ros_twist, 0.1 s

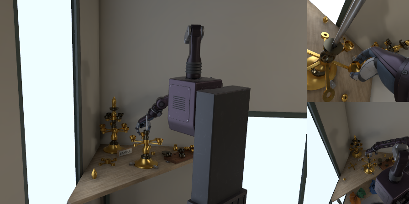R 527 -162 156, 0 0 -100, 71 71 0, 30, tips 13 18 104, 20 61 105, 5 60 105, -9 35 47, -18 35 43. Base. Camera -804 1033 704, 71 -68 -20, -69 -73 2

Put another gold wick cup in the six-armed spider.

twist: {linear: {x: 0.004, y: 0.004, z: -0.008}, angular: {x: 0.00, y: 0.00, z: 0.00}}
gripper: {position: 0.029}
thumb: {thumb_x: 0.000, thumb_y: -0.062, thumb_z: 0.010}
index: {index_x: 0.008, index_y: 0.040, index_z: 0.010}
middle: {middle_x: 0.000, middle_y: 0.030, middle_z: 0.010}
ring: {ring_x: 0.000, ring_y: 0.000, ring_z: 0.000}
little: {little_x: 0.000, little_y: 0.000, little_z: 0.000}
cmd_vel: {linear: {x: 0.000, y: 0.000}, angular: {z: 0.00}}
